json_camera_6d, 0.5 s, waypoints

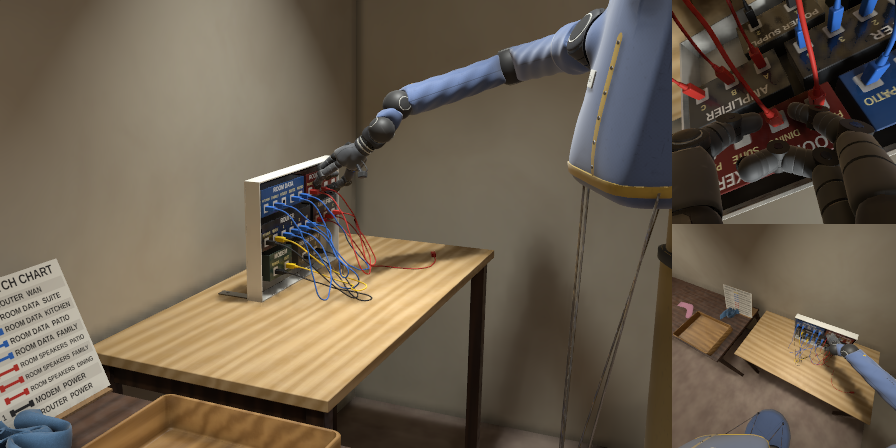R -47 -119 2553, -69 60 41, -63 -22 -74, 8, tips 0 -37 171, 15 13 176, -15 -25 119. Base. Camera 1573, 0 -97 -23
{"arm": {"position": [-0.047, -0.119, 2.553], "rotation": [0.351, 0.773, -0.529, -0.634, -0.220, -0.742], "gripper": 0.008, "thumb": [0.000, -0.037, 0.171], "index": [0.015, 0.013, 0.176], "middle": [-0.015, -0.025, 0.119]}, "base": [0.000, 0.000, 0.000]}

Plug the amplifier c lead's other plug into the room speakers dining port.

{"arm": {"position": [-0.047, -0.120, 2.553], "rotation": [0.349, 0.774, -0.529, -0.633, -0.221, -0.742], "gripper": 0.004, "thumb": [0.000, -0.031, 0.171], "index": [0.015, 0.016, 0.180], "middle": [-0.015, -0.025, 0.119]}, "base": [0.000, 0.000, 0.000]}
